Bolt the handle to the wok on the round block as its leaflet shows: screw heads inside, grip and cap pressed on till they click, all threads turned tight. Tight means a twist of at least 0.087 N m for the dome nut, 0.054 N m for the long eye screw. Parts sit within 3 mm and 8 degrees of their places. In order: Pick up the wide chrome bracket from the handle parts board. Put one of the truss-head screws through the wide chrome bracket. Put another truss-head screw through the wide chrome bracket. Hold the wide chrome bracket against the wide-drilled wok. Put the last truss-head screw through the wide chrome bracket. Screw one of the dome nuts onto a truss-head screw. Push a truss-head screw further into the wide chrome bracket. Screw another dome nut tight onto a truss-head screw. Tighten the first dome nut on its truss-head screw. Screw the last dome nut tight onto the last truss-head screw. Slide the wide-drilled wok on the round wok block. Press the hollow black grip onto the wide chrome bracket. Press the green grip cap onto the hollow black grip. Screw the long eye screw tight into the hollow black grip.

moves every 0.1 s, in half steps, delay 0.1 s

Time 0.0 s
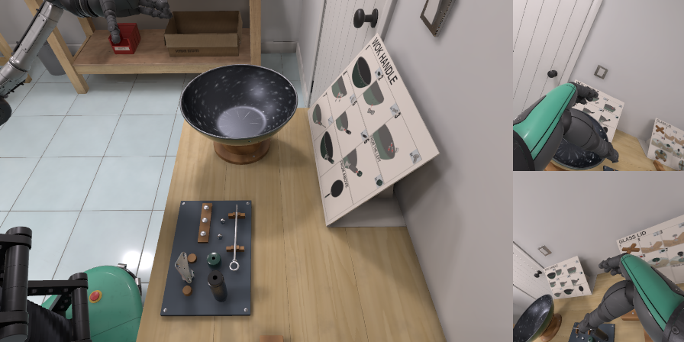C552 R480569251513537592599498487096t515488623i521606624m504606625r487607622l472604602e389613203 L441575406557528423419532451096t515512623i521394624m504394625r487393622l472396602e334617394

hold
B502501499
B507505496
B514510492
B521515488
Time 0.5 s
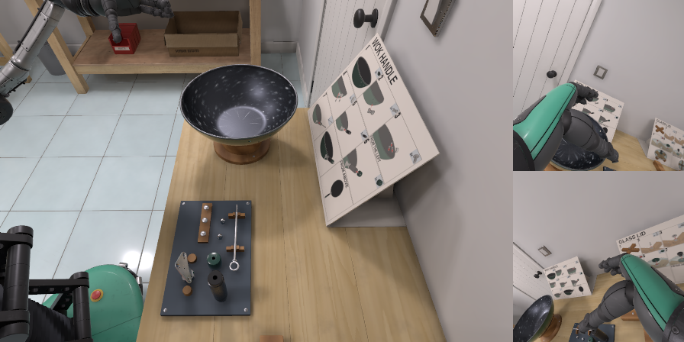C552 R480569251514537592599497486096t515488623i521606624m504606625r487607622l472604602e390613204 L442574406557528423419532452096t515512623i521394624m504394625r487393622l472396602e335617396

B528518484
B534522481
B538525479
B541528477
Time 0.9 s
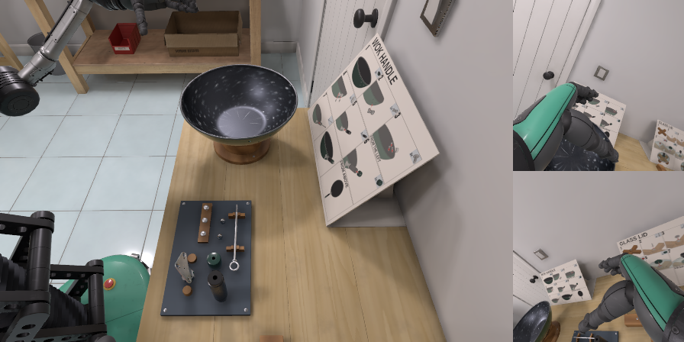C552 R487569258519537591598498481096t515488623i521606624m504606625r487607622l472604602e394613216 L458575415552528420416532456096t515512623i521394624m504394625r487393622l472396602e351617411

B544528475
B545529475
B544529476
B541528477
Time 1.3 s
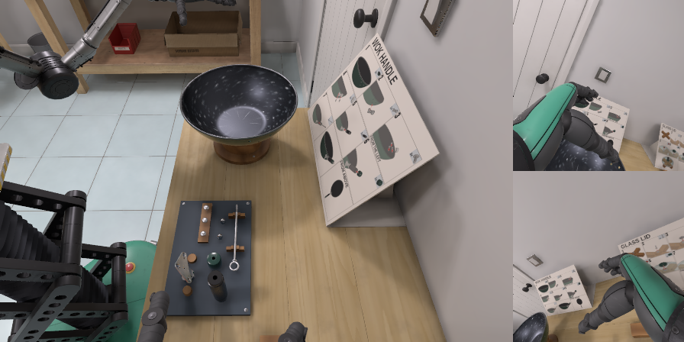C552 R495569265525537589597497475096t515488623i521606624m504606625r487607622l472604602e399613227 L476575423547528417413532462096t515512623i521394624m504394625r487393622l472396602e366617423

B538525478
B534522481
B528518484
B522514488
